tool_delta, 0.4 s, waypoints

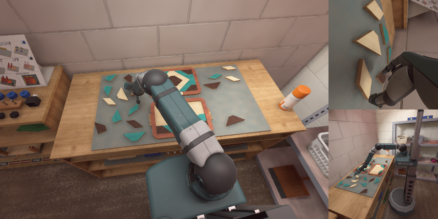R -220 842 732, 19 74 65, -95 -2 31, 38, tips 15 10 124, 15 83 126, 6 43 74. Base. Head -13 57. Camera 906, 0 84 54, 100 0 0

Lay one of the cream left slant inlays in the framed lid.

R505495514500495495499t500500500i500500500m500500500 B500500500
